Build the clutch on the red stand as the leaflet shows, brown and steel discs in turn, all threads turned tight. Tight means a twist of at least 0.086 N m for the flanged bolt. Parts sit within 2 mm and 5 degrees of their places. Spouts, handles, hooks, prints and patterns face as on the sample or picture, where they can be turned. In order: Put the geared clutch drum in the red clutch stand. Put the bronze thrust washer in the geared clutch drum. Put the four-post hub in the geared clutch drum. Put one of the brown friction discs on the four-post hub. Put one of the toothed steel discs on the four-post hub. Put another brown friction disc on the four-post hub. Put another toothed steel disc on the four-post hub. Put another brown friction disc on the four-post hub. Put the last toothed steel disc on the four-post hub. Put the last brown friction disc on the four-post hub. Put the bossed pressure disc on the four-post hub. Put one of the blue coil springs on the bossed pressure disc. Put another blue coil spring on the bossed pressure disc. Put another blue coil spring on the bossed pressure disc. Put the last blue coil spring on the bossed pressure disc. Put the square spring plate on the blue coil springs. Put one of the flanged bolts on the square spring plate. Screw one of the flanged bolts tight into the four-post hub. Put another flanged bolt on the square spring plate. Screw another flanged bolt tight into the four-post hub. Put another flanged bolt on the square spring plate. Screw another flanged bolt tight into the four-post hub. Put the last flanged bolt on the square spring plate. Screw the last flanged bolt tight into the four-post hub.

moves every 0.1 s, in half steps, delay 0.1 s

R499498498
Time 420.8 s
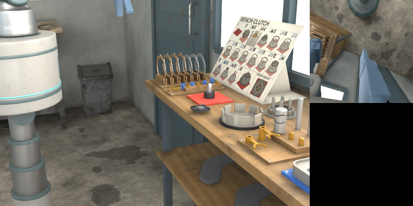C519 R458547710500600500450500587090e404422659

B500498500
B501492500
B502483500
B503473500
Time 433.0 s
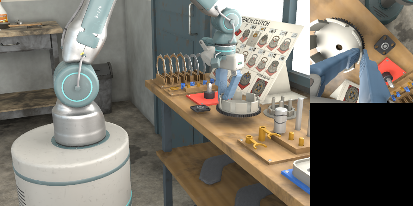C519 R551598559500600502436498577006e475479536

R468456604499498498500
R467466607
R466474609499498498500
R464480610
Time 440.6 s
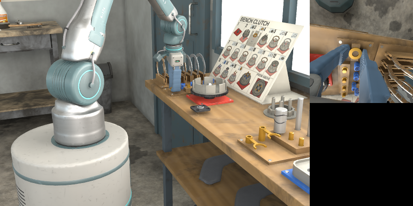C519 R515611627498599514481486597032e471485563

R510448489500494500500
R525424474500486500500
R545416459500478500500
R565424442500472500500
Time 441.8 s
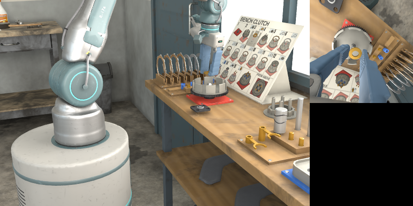C519 R544591602493599512446486583032e478483549

hold
R497498499
hold
R499500498
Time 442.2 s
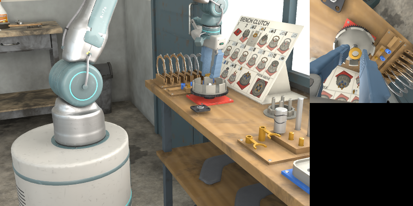C519 R545592601493599512446486583032e478483549

R499512498503500501500
R497522499
R497528499503500501500
R497524499503500501500
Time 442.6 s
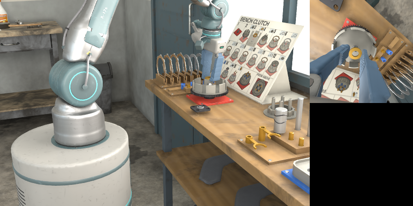C519 R544596602493599513446485583032e480484550

R498524496
R499522498
R499522498
R499518498
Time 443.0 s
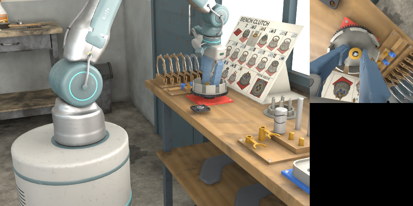C519 R544601601492599514446484583032e482485551

R499510498
hold
hold
R497498499500500500510
hold
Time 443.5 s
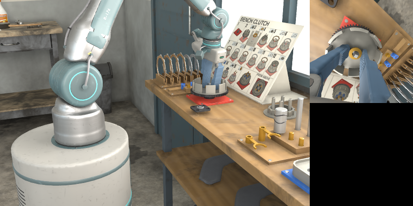C519 R545603601492599514446484583032e483485551

hold
hold
R499498498
R497488499
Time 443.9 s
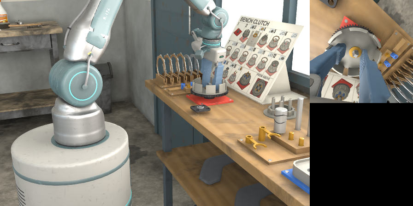C519 R544603601492599514446484583042e482485551

R496476502
R496458502
R499448498
R506454490500498500500
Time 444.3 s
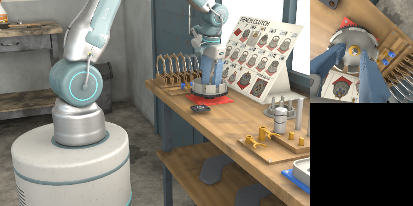C519 R544597602492599514446484583042e479483549

R517470481500496500500
R538482464497490499500
R557486448496484497500
R574490431496476495500
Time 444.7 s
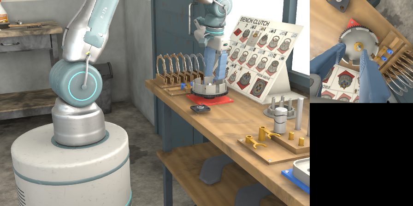C519 R550591597492599513442485580042e482484547

R582492421495468494500
R587496414492464493500
R589500413491462491500
R590504415493462490500
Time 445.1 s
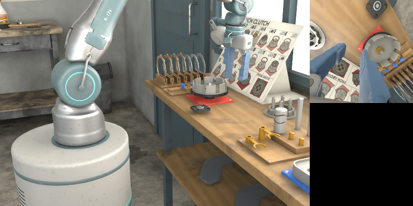C519 R567590580494600507425490565042e491488544

R589508417493464490500
R583514423494470492500
R572520432497476493500
R555520449497484495500
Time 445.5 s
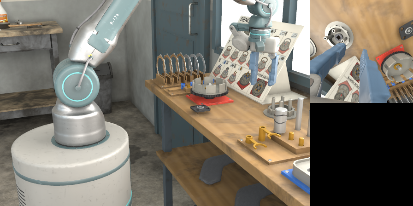C519 R585593564498600503411497546042e501494540

R535518468497490495500
R515510486
hold
hold
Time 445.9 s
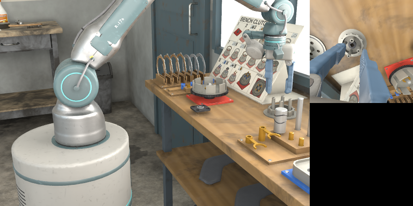C519 R592597557500600502408499540042e505496538

hold
R498498501
hold
R496498502
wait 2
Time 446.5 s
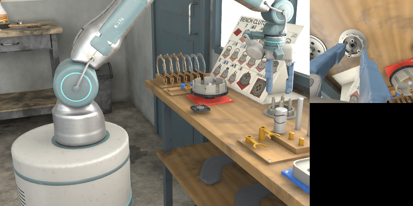C519 R592597558500600502408500540042e505496539

hold
R496496502500498500531
hold
R498498501500500500500
R498498501
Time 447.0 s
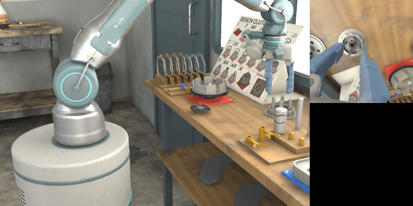C519 R591597558500600502408499539069e505496539

hold
hold
R496506502
R497524504
R498538505
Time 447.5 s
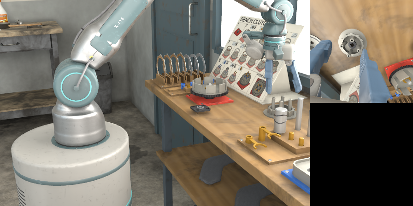C519 R591598558500600502408499539073e505497539

R499540503501500502500
R500530500
R503520496
R503510496
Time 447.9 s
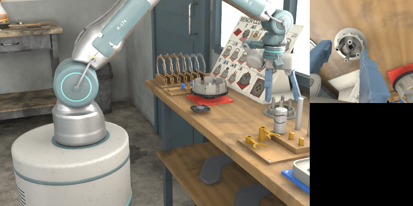C519 R592606558499600502408498540073e508500539

R502502499
hold
hold
R498498501499500498460
R497498499499500498460
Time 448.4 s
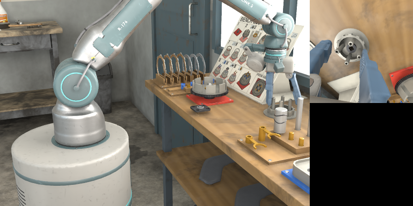C519 R593607558499600502408499540073e509500539

R496498500500500500460
R497496499500500500460
R498496501500500500490
R498496501500500500490
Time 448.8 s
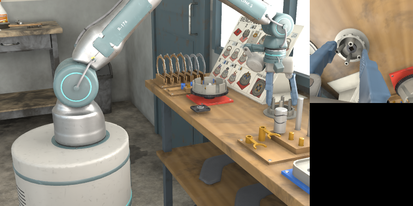C519 R593607558500600502408499539063e509500539

R496496502500500500490
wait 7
R497494499
hold
hold
R498496501
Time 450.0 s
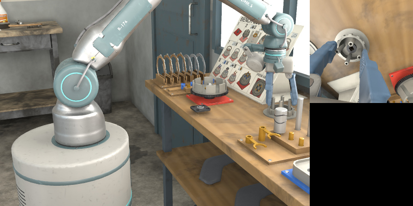C519 R592607558500600502408499539063e509500539

R496492502
R492474506500506500500
R485452516500516500500
R468432535500536500500
R450426553500554500500
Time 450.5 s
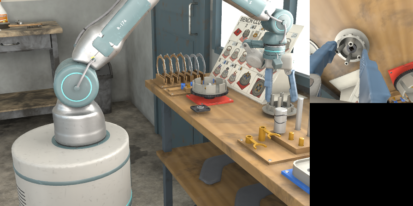C519 R591601560499600502412498547063e504496540

R435432569500572500500
R427446575500584500500
R426460577500590500500
R424468578501592502500
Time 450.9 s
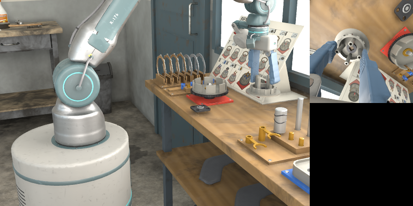C519 R578589574501600502448499585063e492489544

R423474581501592502500
R423480584501590502500
R423484584500582500500
R424490578503572501500
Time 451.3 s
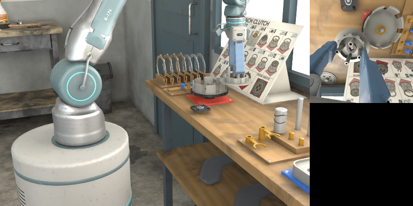C519 R563584591501600501510499600063e483485549

R438492565503552501500
R454496548501534502500
R472504529501520502500
R485510514500510500500
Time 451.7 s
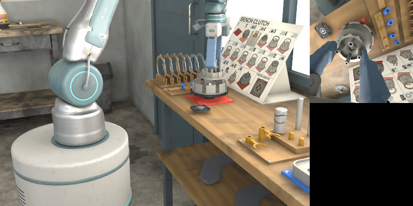C519 R551583604501600501542499591063e478484552

R493508503
hold
R499496498
hold
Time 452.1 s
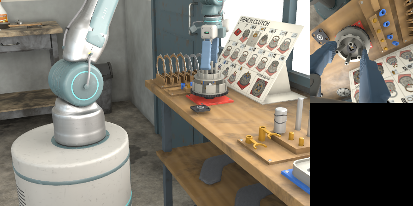C519 R550585605501600501545499589063e478484553

hold
hold
R499498498
R500498496
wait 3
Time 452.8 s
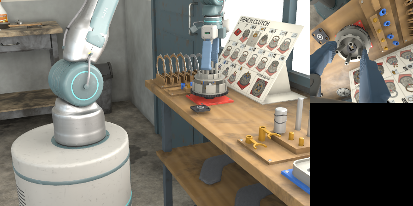C519 R550585604501600501545499589063e478484553

R498508501
R498518501498500501500
R500524500
R499522498
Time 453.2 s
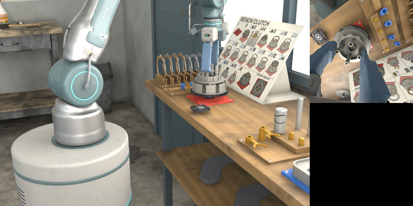C519 R550589605500600500545499589063e480485554

R498520496
R498520496
R499520498
R497516499
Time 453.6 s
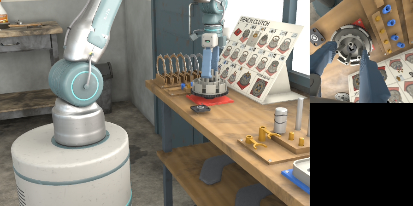C519 R550594605500600500545499589063e481486555

R497508499
hold
hold
R499498498500500500510
R499498498500500500508
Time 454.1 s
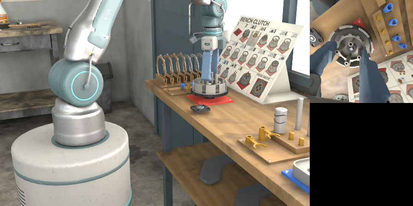C519 R550595605501600500545499589063e482486555

hold
hold
R500496500
R501492502
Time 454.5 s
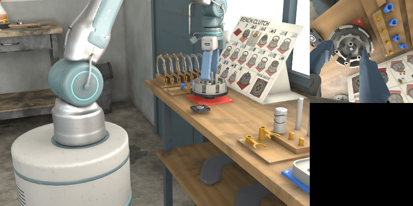C519 R550595605501600500545500589071e482486555

R502480504
R499466503
R497458499
R496460497
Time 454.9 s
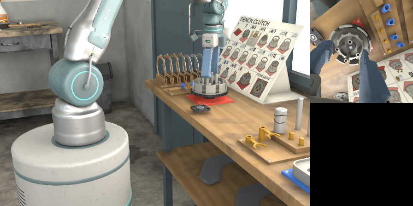C519 R551591605501600500545500589071e480485554

R499472498
R500486500
hold
R499498498
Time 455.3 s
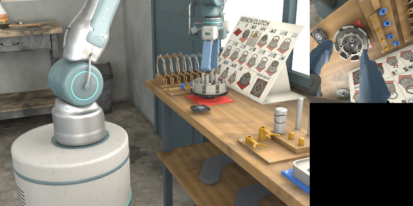C519 R551586606501600500545499589071e479485554

hold
R491488504500504500460
R480472518500508500460
R461460539499516498460
